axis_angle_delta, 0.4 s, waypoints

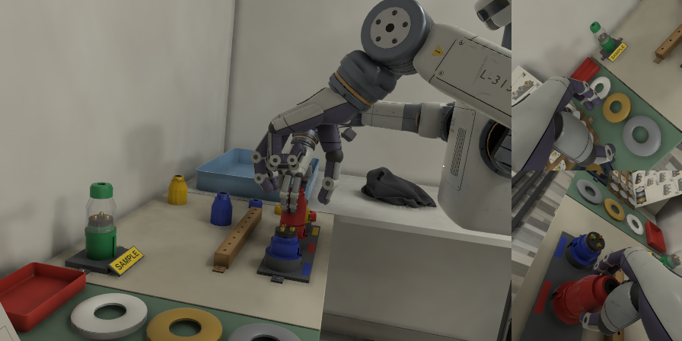R 450 -26 889, 0 -1 -100, 23 97 -1, 50, tips 14 14 124, 24 79 125, 6 79 126, -10 42 57, -22 41 52. L 417 387 1032, 0 0 -100, -96 26 0, 60, tips 15 -10 124, 24 -84 125, 6 -84 125, -10 -40 66, -22 -39 59. Camera 374 938 1171, 17 -96 -21, -98 -20 9

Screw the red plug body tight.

right position: -0.2 0.0 0.0; rotation: 0.01 0.00 -1.00 41.2; gripper: 3.5; thumb: 0.4 2.4 -0.4; index: -0.2 -1.3 -0.2; middle: 0.0 -1.2 -0.3; ring: 0.0 0.1 -0.1; little: 0.0 0.1 -0.1
left position: 0.0 0.0 0.0; thumb: 0.0 0.0 0.0; index: 0.0 0.0 0.0; middle: 0.0 0.0 0.0; ring: 0.0 0.0 0.0; little: 0.0 0.0 0.0
